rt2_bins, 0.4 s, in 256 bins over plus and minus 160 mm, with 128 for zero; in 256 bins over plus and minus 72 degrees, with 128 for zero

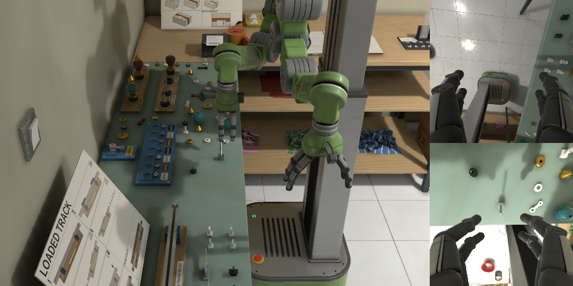R 274 181 116, 0 0 -100, 0 -100 0, 67, tips 18 -42 147, 18 41 147, -18 40 147, -18 -41 146. L 54 566 209, 0 0 -100, 100 7 0, 126, tips 18 74 147, 18 -74 147, -18 -74 147, -18 74 147. Base. Camera 305 1602 1016, 0 -83 -56, -100 0 -1

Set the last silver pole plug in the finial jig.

0 128 128 128 128 128 128 131 128 129 128 128 126 128 128 126 128 128 130 128 128 128 128 128 128 128 0 128 128 128 128 128 128 128 128 128 128 128 128 128 128 128
